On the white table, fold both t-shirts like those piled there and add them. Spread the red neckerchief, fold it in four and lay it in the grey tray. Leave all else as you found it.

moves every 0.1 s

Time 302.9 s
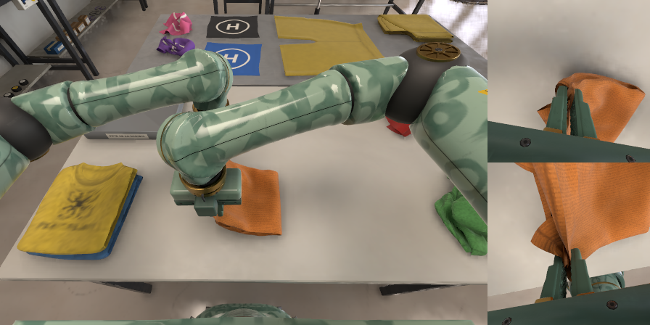C555 R485605291502600500600498501008e553539305 L484604326502600500600498500007e416554299 E500554

R505484500500500501500 L506484500
R505483500500500501500 L506483500500500501500
R506483499500500501500 L506482499500499501500
R507482499 L507481499
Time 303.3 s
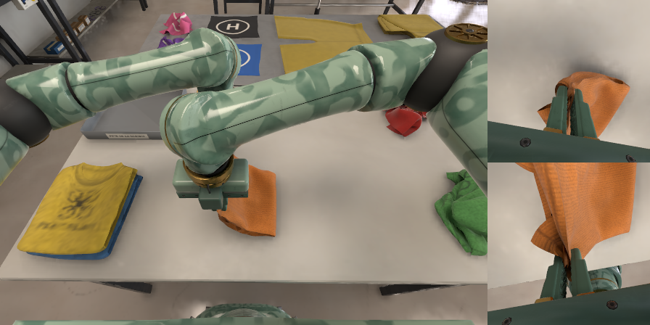C555 R487598291500600500600500501008e557534305 L487597327500600500600500501007e419548301 E500554

R508482499500499500500 L508481500500499501500
R508481499500498500500 L509481500500498500500
R509481499500498500500 L510480500500498500500
R509480499500498500500 L510479500500498500500
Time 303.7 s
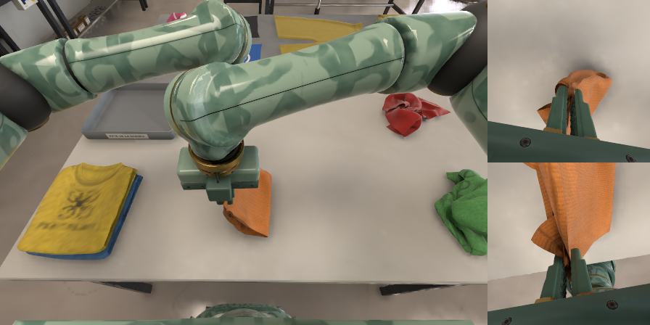C555 R491590291500600500600500503008e561528305 L491589327500600500600500503007e422542303 E500554

R510480499e510488498 L510479500500498500500
R511481499499498499500e511490498 L509480500500498500500
R511482500 L508481500500498500500
R510483500500498500500 L506482500500498500500
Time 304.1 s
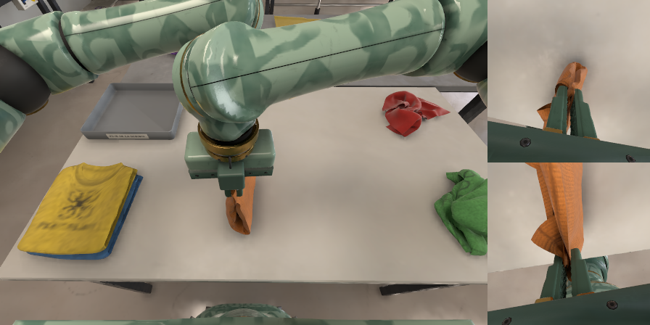C555 R495582291500600500600500506008e565523304 L494581327500600500600500506007e426535304 E500554

R510483501500498500500 L505482500500498500500
R511484502500495500500 L502483500500495500500
R511485503500493499500 L500485501500491500500
R511485504500490499500 L499485502500489500500
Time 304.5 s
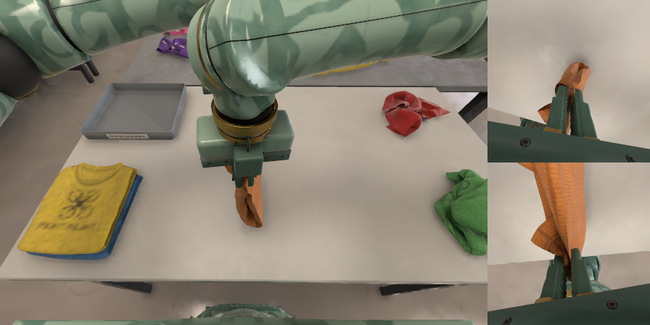C555 R499576292500600500599500512008e570519302 L495575327500600500599500513007e427529304 E500554

R511485506500489500500 L498485503500489500500
R511486507500488500500 L497486504500489500500
R511487508500488500500 L496487505500489500500
R511488509500489499500e511501498 L495488505500488500500
